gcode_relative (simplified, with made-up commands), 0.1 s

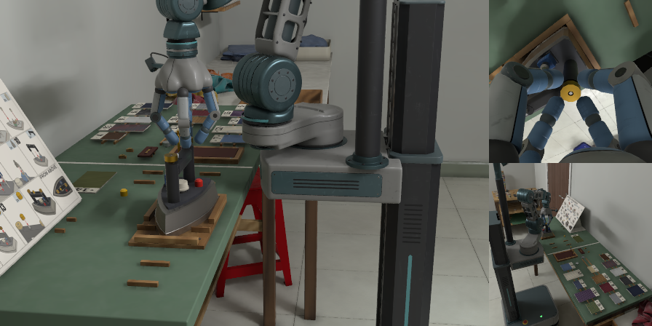R 299 268 155, 0 0 -100, -98 -19 0, 30, tips 0 -25 158, 25 0 157, 0 24 157, -25 0 158. Base. Camera -12 1470 493, 15 -94 -31, -99 -15 -2

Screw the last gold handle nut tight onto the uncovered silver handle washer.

G91 G1 X0.0 Y0.0 Z0.0 A0.0 B0.0 C0.0 S14.0
